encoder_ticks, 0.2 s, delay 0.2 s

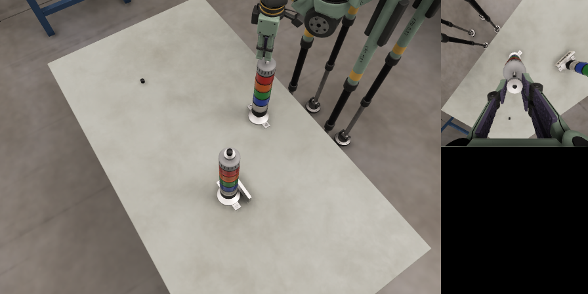R joints 63 120 -52 117 -45 105 -61, 524 57 358, 0 0 -100, 75 66 0, 27. Torso joints 614. Base. Camera 1010 578 1117, -24 -38 -89, -84 55 -1
2768,3409,1458,3383,1537,3238,1354,27,614,0,0,2048

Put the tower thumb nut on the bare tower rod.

2742,3393,1470,3392,1535,3250,1390,22,614,0,0,2048
